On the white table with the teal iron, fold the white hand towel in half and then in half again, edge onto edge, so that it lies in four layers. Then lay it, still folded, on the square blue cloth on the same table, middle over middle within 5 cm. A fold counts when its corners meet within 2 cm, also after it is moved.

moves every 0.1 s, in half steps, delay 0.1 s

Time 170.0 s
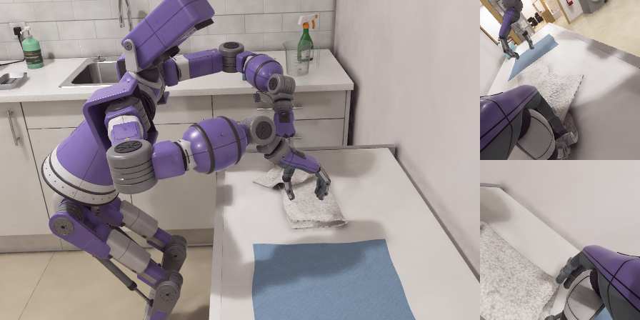C526 R536653512509600501599491511051t515514625i521580625m504580625r488581622e441612474 L527669600500600500495500600016t515471624i521440626m503439627r486437623e488611685

L500500515r501483498
L500500520t500508500r501492498
L499500524m500498500
L499500529t500501500
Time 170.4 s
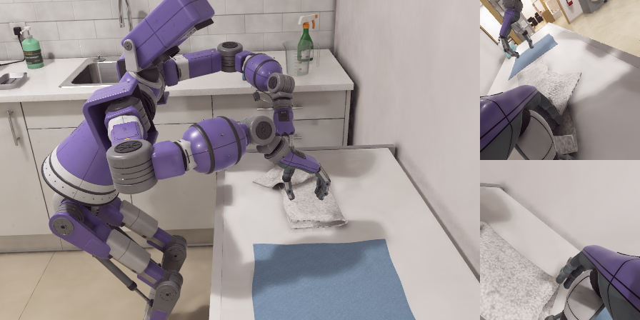C526 R536654512509600501599491511051t515514625i521580625m504580625r488581622e441612474 L527669604500600500495500600052t515487624i521420625m504420625r487420621e487612688

L500500530
L500498530
L499494529
L499486524
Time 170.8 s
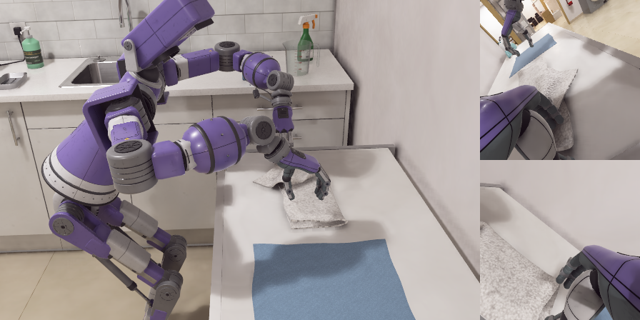C526 R536654512509600501599491511051t515514625i521580625m504580625r488581622e441612474 L527668610500600500495500600052t515487624i521420625m504420625r487420621e484612692

L500476515
L501466502
L500458489
L494454470500510500500
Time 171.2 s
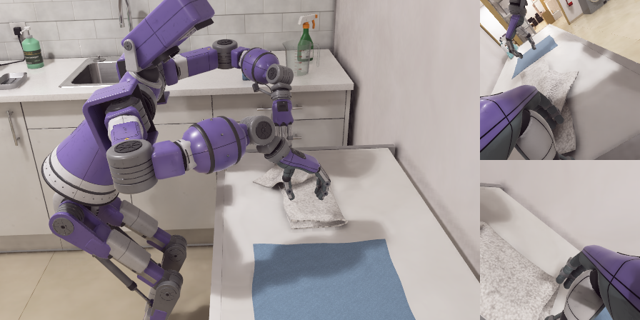C526 R536653512509600501599491511051t515514625i521580625m504580625r488581622e441612474 L527662611500600500495500600052t515487624i521420625m504420625r487420621e483609693

L484454452500522500500e522474465
L476460432502532499500
L470470424502536499500
L467488416502538499500
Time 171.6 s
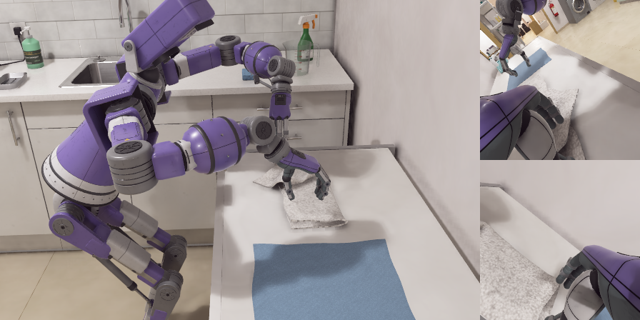C526 R536653512509600501599491511051t515514625i521580625m504580625r488581622e441613474 L522654599501600500515499599052t515487624i521420625m504420625r487420621e489605683

L466508414503538501500
L465516411504538498500
L466516413504538498500
L468514418502534499500
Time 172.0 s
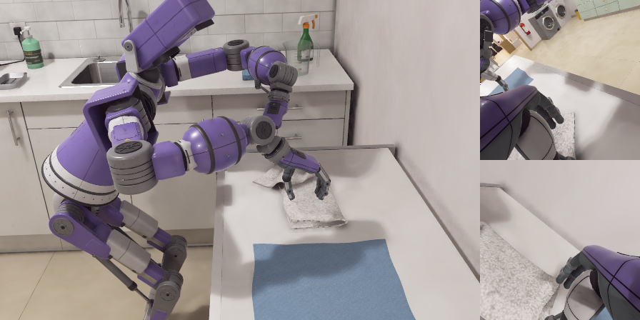C526 R536653512509600501599491511051t515514625i521580625m504580625r488581622e441613474 L515656581501600503541497591052t515487624i521420625m504420625r487420621e496606666

L470514428502530499500
L478510446502524499500
L485506463502516499500
L492504482500508500500
